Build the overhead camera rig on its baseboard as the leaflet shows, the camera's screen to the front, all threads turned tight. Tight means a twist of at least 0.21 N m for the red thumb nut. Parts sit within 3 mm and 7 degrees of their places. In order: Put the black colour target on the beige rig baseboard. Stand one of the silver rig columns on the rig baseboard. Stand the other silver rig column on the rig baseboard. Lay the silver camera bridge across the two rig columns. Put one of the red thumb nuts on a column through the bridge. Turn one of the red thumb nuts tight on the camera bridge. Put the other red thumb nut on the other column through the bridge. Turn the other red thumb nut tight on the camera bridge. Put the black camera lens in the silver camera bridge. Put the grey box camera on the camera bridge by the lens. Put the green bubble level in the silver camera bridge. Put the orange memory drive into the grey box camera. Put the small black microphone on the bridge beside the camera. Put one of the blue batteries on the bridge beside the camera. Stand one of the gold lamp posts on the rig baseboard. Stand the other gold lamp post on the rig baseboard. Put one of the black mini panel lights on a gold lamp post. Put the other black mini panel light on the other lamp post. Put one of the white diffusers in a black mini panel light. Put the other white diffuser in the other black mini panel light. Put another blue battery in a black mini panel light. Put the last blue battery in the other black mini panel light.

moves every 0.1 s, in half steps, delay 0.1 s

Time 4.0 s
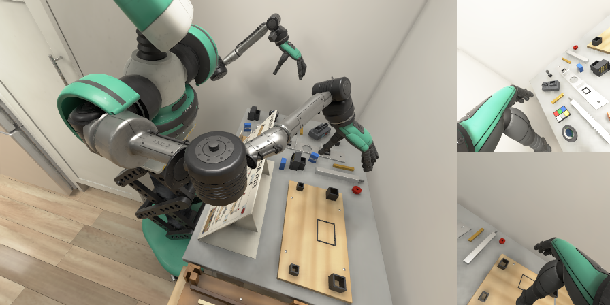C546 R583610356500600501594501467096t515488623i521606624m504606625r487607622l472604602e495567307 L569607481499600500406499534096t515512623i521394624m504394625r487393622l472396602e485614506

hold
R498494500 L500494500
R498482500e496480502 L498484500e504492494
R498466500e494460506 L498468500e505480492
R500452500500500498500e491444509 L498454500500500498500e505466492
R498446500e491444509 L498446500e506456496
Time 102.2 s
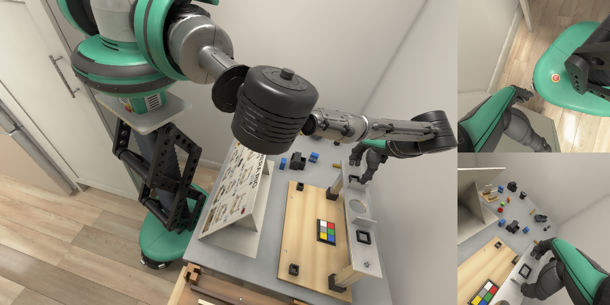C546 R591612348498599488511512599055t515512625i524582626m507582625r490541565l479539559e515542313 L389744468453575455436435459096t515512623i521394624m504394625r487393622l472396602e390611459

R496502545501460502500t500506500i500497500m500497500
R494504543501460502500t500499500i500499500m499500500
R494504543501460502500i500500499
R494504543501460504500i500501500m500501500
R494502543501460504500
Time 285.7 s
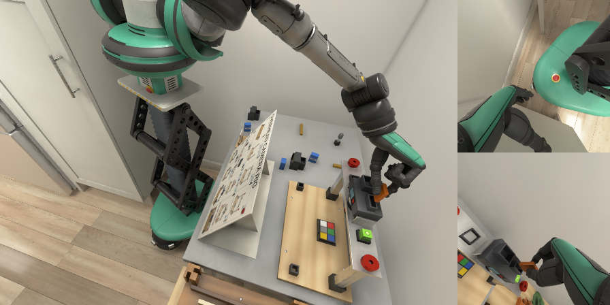C546 R585597318485587453595500470000t517539625i517557625m507545563r490543556l478542551e496510338 L398744496453575455436435458096t515512623i521394624m504394625r487393622l472396602e399611488

R494506502494502490500
R493508503493502488500
R493506505495502487500
R494506502496502489500
R497508499497502493500
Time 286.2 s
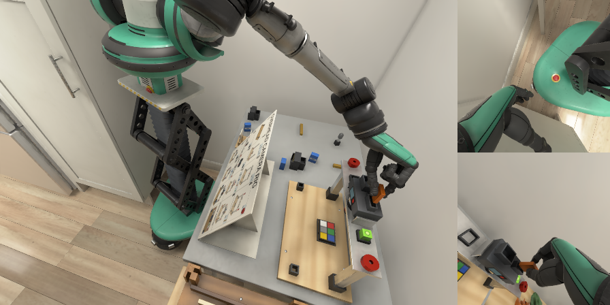C546 R584598319493586449594489469000t517539625i517557625m507545563r490543556l478542551e494513336 L398744496453575455436435458096t515512623i521394624m504394625r487393622l472396602e399611488

R500508494
R500508494
R501510497
R501510502
R500508504
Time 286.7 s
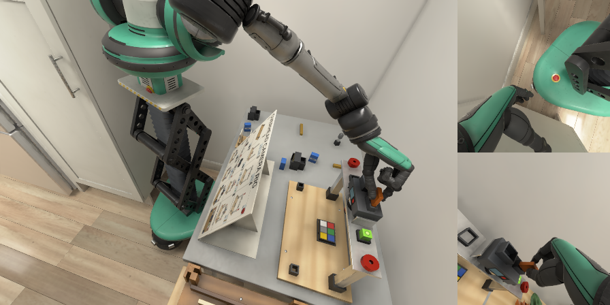C546 R583600317494585448594487468000t516539625i517557625m507545563r490543556l478542551e494514336 L398744496453575455436435458096t515512623i521394624m504394625r487393622l472396602e399611488

hold
R500500500
hold
hold
hold
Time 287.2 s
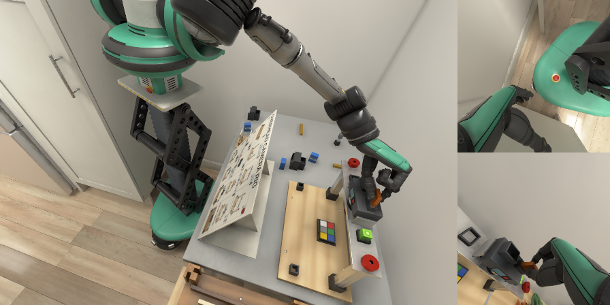C546 R583601318494585448594487468000t516539625i517557625m507545563r490543556l478542551e494514336 L398744496453575455436435458096t515512623i521394624m504394625r487393622l472396602e399611488

R501504502
R501508502
R500508500
hold
hold
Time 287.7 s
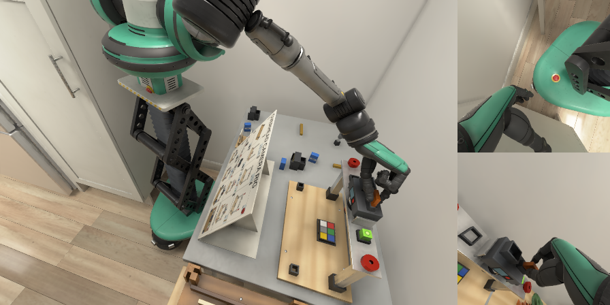C546 R583603318494585448594487468000t516539625i517557625m507545563r490543556l478542551e495515336 L398744496453575455436435458096t515512623i521394624m504394625r487393622l472396602e399611488

hold
R501504502
R501508502t502518493
R501508502
Rt501514495i501488495
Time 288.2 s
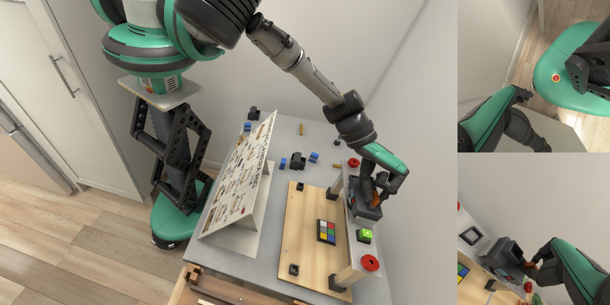C546 R583604318494585448594487468000t516539625i517557625m507545563r490543556l478542551e495515336 L398744496453575455436435458096t515512623i521394624m504394625r487393622l472396602e399611488

R500500500t501505499i500496499
R500498500t501499500i501500500
Rt501498500i501501500
Rt501498500i500501500
Rt501498500i500502500
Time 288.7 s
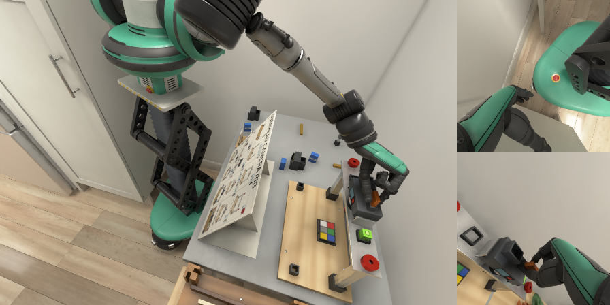C546 R583604318494585448594487468000t516537625i517559626m507545563r490543556l478542551e495515336 L398744496453575455436435458096t515512623i521394624m504394625r487393622l472396602e399611488

Rt500493500i499505500m500500502r500499502l500499501
Rt500491499i499506499r500497503
R500496500t499494500i499503500m500499507r500498506l500499504
R500484500t499498500i499500500m500499504r500499504l501499504
R500472500m500497505r500500503l501499506
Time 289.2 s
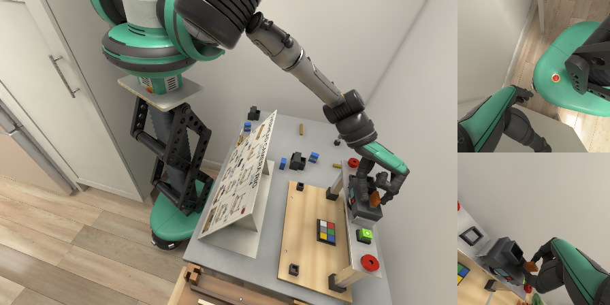C546 R583603318494585448594487468011t515529625i516565625m507544567r490540560l478540553e495515336 L398744496453575455436435458096t515512623i521394624m504394625r487393622l472396602e399611488

R500464500m499499504r500500502
R500464500r500500502l500499504
R500476500r500500502l500500502
R500490500m500501502r500500502
Rr500500502l501500501
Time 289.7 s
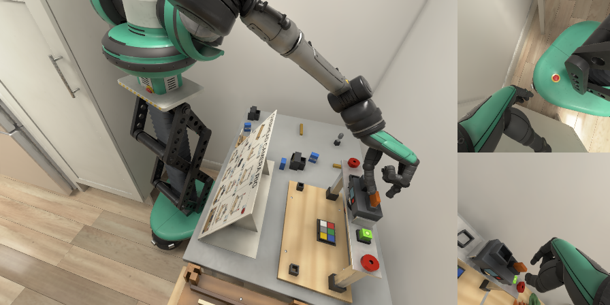C546 R583596318494585448594487468009t515530625i515564625m506543572r490540564l478539559e492511337 L398744496453575455436435458096t515512623i521394624m504394625r487393622l472396602e399611488

Rm500501502r500500502
hold
Rt500496500i500506501m500500505
Rt500483502i501519502m499505523
Rt500469501i503531501m498528544
Rt500465498i507534498m499551545
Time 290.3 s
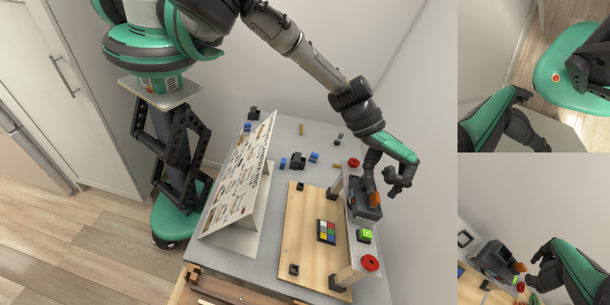C546 R584596318494585448594487468017t515525625i515570627m506543581r490540566l479539560e492511337 L398744496453575455436435458096t515512623i521394624m504394625r487393622l472396602e399611488

Rt500473496i506522497m500557528
Ri506513497m502535508
Rm502519500
hold
hold
